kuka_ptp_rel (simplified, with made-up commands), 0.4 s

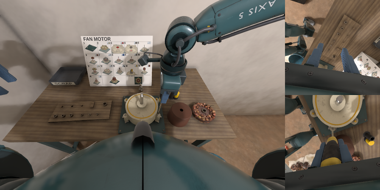R joints 135 23 -125 120 -57 60 171, 347 -79 199, 0 2 -100, 99 -11 0, 29. L joints 132 86 -101 119 -71 115 -33, 311 389 296, 0 0 -100, 94 34 0, 44. Torso joints 389. Base. Head 0 50. Camera 106 0 493, 64 0 -77, 0 -100 0

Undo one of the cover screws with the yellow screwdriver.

R: PTP_REL {A1 -0.87, A2 -0.47, A3 -0.91, A4 0.46, A5 -1.35, A6 -1.45, A7 0.75}
R: GRIP(0.4)
